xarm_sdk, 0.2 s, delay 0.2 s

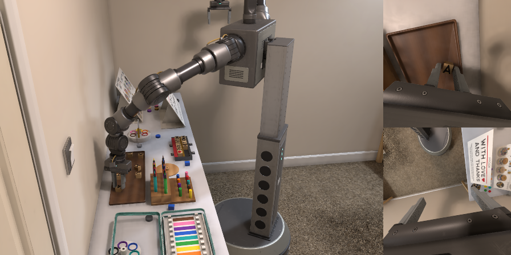R 342 -352 1389, 0 0 -100, 84 54 0, 110. L 410 663 814, -2 12 -99, 99 15 0, 30. Base. Camera -449 1698 1706, 39 -82 -42, -90 -43 -1
right.set_servo_cartesian([342.3, -351.7, 1389.3, -179.9, 0.2, 122.4])
right.set_gripper_position(850)
left.set_servo_cartesian([409.8, 662.7, 813.5, -179.9, -6.9, 98.7])
left.set_gripper_position(230)
base.move(0.0, 0.0, 0.0)

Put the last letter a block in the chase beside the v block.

right.set_servo_cartesian([342.6, -351.9, 1389.1, -179.9, 0.2, 122.4])
left.set_servo_cartesian([410.9, 662.3, 804.3, -180.0, -7.2, 98.8])
left.set_gripper_position(0)
base.move(0.1, 0.1, 0.0)
